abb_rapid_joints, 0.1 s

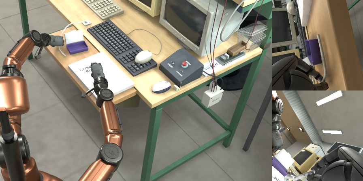R joints -15 100 82 50 -1 2 -100, 540 422 85, 31 80 -51, 18 48 86, 0, tips 13 31 104, 14 47 105, 6 37 53, -8 36 47. L joints 69 56 55 36 -17 39 -107, 528 729 16, 40 58 -71, -86 50 -8, 0, tips 14 -32 104, 14 -45 105, 5 -37 55, -8 -34 49. Torso joints 10. Camera -230 -808 1399, 46 54 -71, 80 -59 8
T_ROB_R: MoveAbsJ [-15.1,100.1,81.9,50.4,-0.9,2.1,-99.8], vmax, fine, tool0;
T_ROB_R: g_MoveTo 0.0;
T_ROB_R: Set_thumb [12.7,31.3,103.8];
T_ROB_R: Set_index [13.5,47.2,104.8];
T_ROB_R: Set_middle [5.5,37.4,53.2];
T_ROB_R: Set_ring [-8.5,36.3,46.9];
T_ROB_L: MoveAbsJ [69.0,56.3,54.8,36.4,-17.0,39.0,-106.6], vmax, fine, tool0;
T_ROB_L: g_MoveTo 0.0;
T_ROB_L: Set_thumb [13.6,-32.2,103.7];
T_ROB_L: Set_index [14.2,-44.6,104.9];
T_ROB_L: Set_middle [5.2,-37.0,54.9];
T_ROB_L: Set_ring [-8.2,-34.1,49.4];
Set_torso [10.4];

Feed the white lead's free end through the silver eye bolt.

T_ROB_R: Set_thumb [13.4,37.5,101.8];
T_ROB_R: Set_index [14.8,39.5,102.0];
T_ROB_R: Set_ring [-8.5,36.3,46.8];
T_ROB_L: MoveAbsJ [68.1,55.7,55.0,34.3,-16.9,41.8,-106.8], vmax, fine, tool0;
T_ROB_L: g_MoveTo 0.1;
T_ROB_L: Set_thumb [13.9,-40.0,101.0];
T_ROB_L: Set_index [15.6,-35.6,101.4];
T_ROB_L: Set_middle [5.2,-38.0,52.9];
T_ROB_L: Set_ring [-8.2,-35.1,48.0];
